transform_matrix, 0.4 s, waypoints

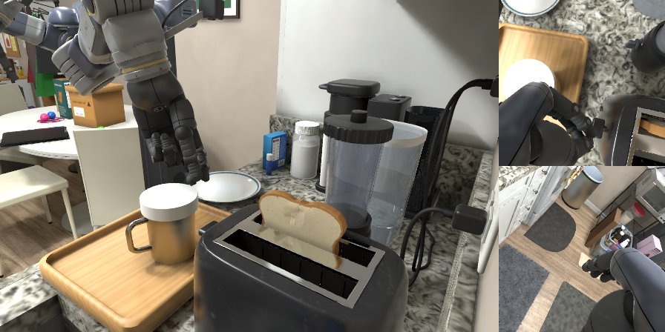R 423 66 302, 0 0 -100, 100 0 0, 96, tips 15 -12 123, 21 106 124, 4 106 125, -13 107 122, -28 104 102. L 397 721 230, 25 61 -75, 64 47 60, 0, tips 15 -43 124, 24 -51 125, 6 -52 125, -10 -40 62, -21 -40 56. Camera 677 1014 400, -75 -55 -37, -60 80 2
right matrix: -0.001 1.000 -0.003 0.423 1.000 0.000 -0.002 0.066 -0.002 -0.003 -1.000 0.302; gripper: 0.096; thumb: 0.015 -0.012 0.123; index: 0.021 0.106 0.124; middle: 0.004 0.106 0.125; ring: -0.013 0.107 0.122; little: -0.028 0.104 0.102
left matrix: -0.723 0.645 0.249 0.397 0.632 0.471 0.615 0.721 0.279 0.602 -0.748 0.230; gripper: 0.000; thumb: 0.015 -0.043 0.124; index: 0.024 -0.051 0.125; middle: 0.006 -0.052 0.125; ring: -0.010 -0.040 0.062; little: -0.021 -0.040 0.056

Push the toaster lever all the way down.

right matrix: 0.000 1.000 -0.002 0.423 1.000 0.000 0.000 0.066 0.000 -0.002 -1.000 0.303
left matrix: -0.504 0.833 0.230 0.398 0.780 0.324 0.535 0.724 0.371 0.449 -0.813 0.222; thumb: 0.015 -0.047 0.122; index: 0.023 -0.049 0.125; middle: 0.006 -0.051 0.124; ring: -0.010 -0.040 0.060; little: -0.021 -0.041 0.055
